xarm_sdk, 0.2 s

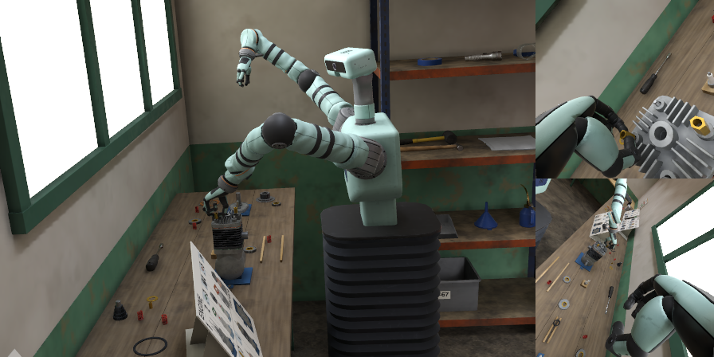R 440 -439 551, 9 -3 -100, 34 94 1, 12, tips 14 22 91, 14 57 92, 6 36 63. L 499 154 223, 0 0 -100, -98 19 0, 0, tips 16 -30 90, 15 -49 91, 5 -38 53. Base. Camera 191 1995 886, 7 -96 -28, -100 -5 -7
right.set_servo_cartesian([439.6, -438.8, 550.7, 179.6, 5.3, 160.1])
right.set_gripper_position(122)
right.move_thumb(14.4, 22.3, 90.8)
right.move_index(14.3, 56.7, 91.8)
right.move_middle(5.6, 36.3, 62.6)
left.set_servo_cartesian([499.3, 153.8, 223.4, 179.9, 0.0, -100.8])
left.set_gripper_position(4)
left.move_thumb(16.3, -30.4, 90.5)
left.move_index(15.4, -49.1, 91.0)
left.move_middle(5.0, -37.8, 52.6)
base.move(0.0, 0.0, 0.0)

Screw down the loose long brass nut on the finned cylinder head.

right.set_servo_cartesian([440.1, -438.5, 550.6, 179.7, 5.2, 160.1])
right.set_gripper_position(123)
right.move_thumb(14.7, 21.5, 90.4)
right.move_middle(5.7, 36.3, 61.8)
left.set_servo_cartesian([501.4, 153.2, 225.1, 180.2, -0.4, -97.3])
left.set_gripper_position(18)
left.move_thumb(16.2, -29.7, 90.4)
left.move_index(15.3, -50.2, 91.1)
left.move_middle(5.0, -37.8, 52.5)
base.move(0.0, 0.1, 0.0)
